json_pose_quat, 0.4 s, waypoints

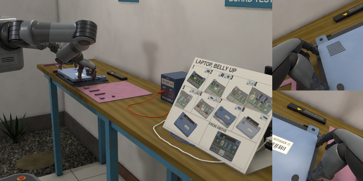R 484 -107 33, 6 22 -97, 95 -31 -1, 43, tips 16 7 125, 27 89 126, 6 44 68, -13 40 60. L 544 204 33, -3 -22 -97, -100 8 1, 56, tips 17 3 123, 28 -94 125, 6 -44 75, -13 -40 66. Base. Camera -518 -1682 490, 63 73 -27, 76 -65 0
{"right": {"position": [0.484, -0.107, 0.033], "rotation": [0.071, -0.804, -0.583, -0.088], "gripper": 0.043, "thumb": [0.016, 0.007, 0.125], "index": [0.027, 0.089, 0.126], "middle": [0.006, 0.044, 0.068], "ring": [-0.013, 0.040, 0.060]}, "left": {"position": [0.544, 0.204, 0.033], "rotation": [0.086, 0.673, -0.731, 0.073], "gripper": 0.056, "thumb": [0.017, 0.003, 0.123], "index": [0.028, -0.094, 0.125], "middle": [0.006, -0.044, 0.075], "ring": [-0.013, -0.040, 0.066]}, "base": [0.000, 0.000, 0.000]}

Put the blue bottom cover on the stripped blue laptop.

{"right": {"position": [0.484, -0.102, 0.034], "rotation": [0.069, -0.797, -0.592, -0.097], "gripper": 0.050, "thumb": [0.017, 0.001, 0.124], "index": [0.027, 0.092, 0.126], "middle": [0.006, 0.044, 0.072], "ring": [-0.013, 0.041, 0.063]}, "left": {"position": [0.545, 0.201, 0.034], "rotation": [0.081, 0.673, -0.731, 0.081], "gripper": 0.041, "thumb": [0.024, -0.004, 0.125], "index": [0.028, -0.091, 0.126], "ring": [-0.013, -0.040, 0.067]}}
